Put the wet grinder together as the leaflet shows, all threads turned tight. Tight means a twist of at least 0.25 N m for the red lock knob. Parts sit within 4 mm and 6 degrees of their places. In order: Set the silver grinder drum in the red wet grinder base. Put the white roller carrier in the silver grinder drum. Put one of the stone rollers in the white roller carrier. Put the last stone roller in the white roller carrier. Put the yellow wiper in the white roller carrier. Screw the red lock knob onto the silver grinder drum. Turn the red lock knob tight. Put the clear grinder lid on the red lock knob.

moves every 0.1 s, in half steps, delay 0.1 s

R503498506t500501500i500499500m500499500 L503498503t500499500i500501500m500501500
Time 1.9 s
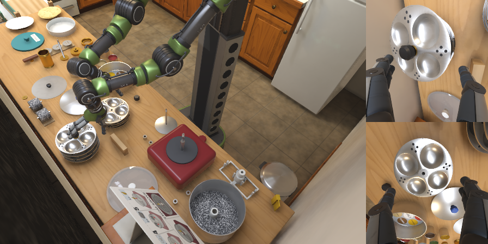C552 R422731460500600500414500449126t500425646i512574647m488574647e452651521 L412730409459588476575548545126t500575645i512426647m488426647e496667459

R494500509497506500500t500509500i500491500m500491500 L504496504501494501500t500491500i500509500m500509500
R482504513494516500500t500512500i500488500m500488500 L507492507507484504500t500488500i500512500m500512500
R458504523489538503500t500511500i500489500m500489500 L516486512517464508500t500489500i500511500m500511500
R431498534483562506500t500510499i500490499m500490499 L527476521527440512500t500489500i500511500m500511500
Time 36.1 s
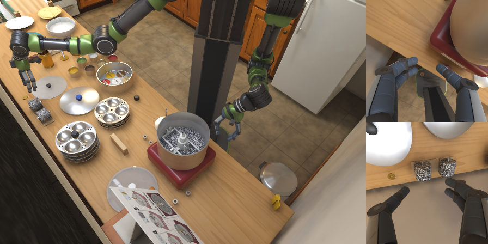C552 R327727472499594466570476433072t500455646i512544647m488544647e425673495 L560727410483594470406494535037t500527646i512474646m488474647e607703500

hold
hold
hold
R503510500
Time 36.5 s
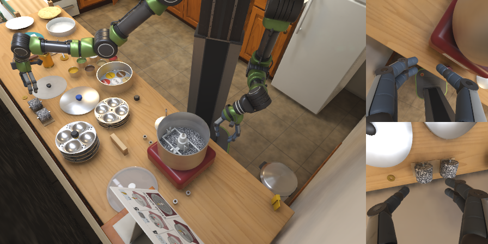C552 R327729472499594466570476433072t500455646i512544647m488544647e425677495 L560729410483594470406494534037t500527646i512474646m488474647e607708499

R503526500
R500552497500498500500
R499574496
R497584492497498500500
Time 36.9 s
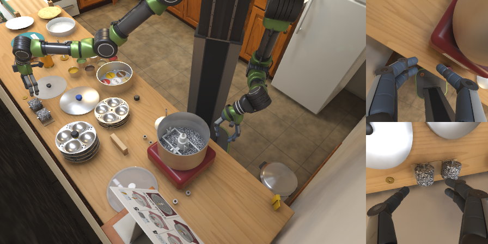C552 R327734472500594466571476433072t500455646i512544647m488544647e425677495 L560729410483594470406494534037t500527646i512474646m488474647e607708499

R498584487
R501572484
R503560483
R504546484
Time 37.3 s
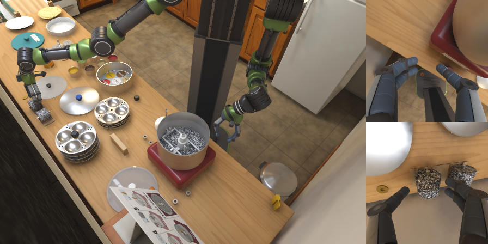C552 R326748470500594465571475434072t500455646i512544647m488544647e422674494 L560729410483594470406494535037t500527646i512474646m488474647e607708499

R503530489
R506518494
hold
hold
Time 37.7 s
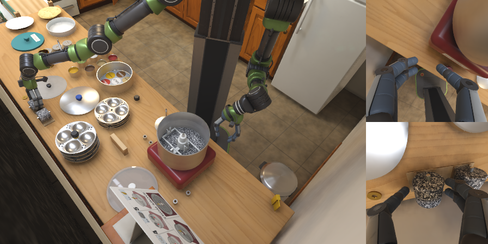C552 R326753468500594465571475434072t500455646i512544647m488544647e420670492 L560729410483594470406494535037t500527646i512474646m488474647e607708499

hold
R501498501
hold
R501496501
Rt500504500i500496500m500496500
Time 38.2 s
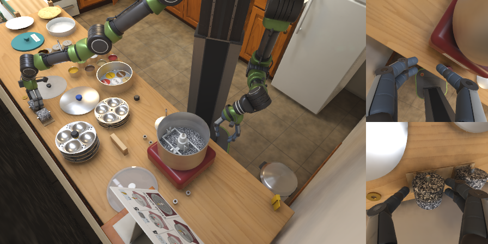C552 R326753468500594465571475434072t500455646i512544647m488544647e420670492 L560729410483594470406494535037t500527646i512474646m488474647e607708499

Rm500495500
Rt500504500i500495500
Rt500505500i500495500m500495500
Rt500505500i500495500m500495500
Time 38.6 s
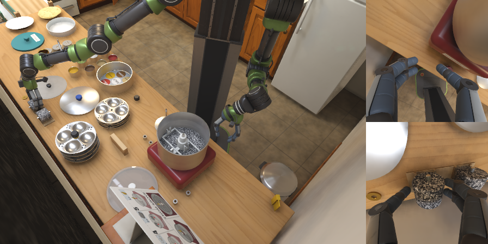C552 R326753468500594465571475434065t500458646i512541647m488540647e420670492 L560729410483594470406494535037t500527646i512474646m488474647e607708499

Rt500505500i500495500m500495500
Rt500505500i500500499m500499500
Rt500505500
Rt500505500i500501500
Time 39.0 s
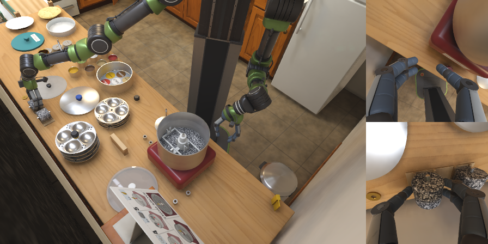C552 R326753468500594465571475434056t500464646i512538647m488537647e420670492 L560729410483594470406494534037t500527646i512474646m488474647e607708499

Rt500506499i500494500m500494499
Rt500519494i500482497m500482496
Rt500531488i500472494m500472493
Rt500534486i500470492m500470492
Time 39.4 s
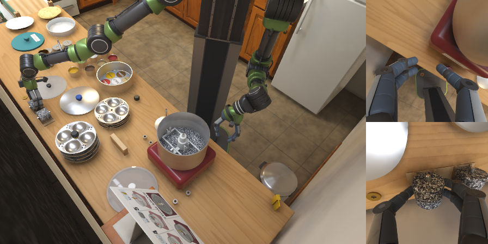C552 R326753468500594465571475434052t500468645i512537647m488536646e420670492 L560729410483594470406494535037t500527646i512474646m488474647e607708499

R503484503t500534486i500470492m500469492
R503468503
R501434501
R503402500i500470492
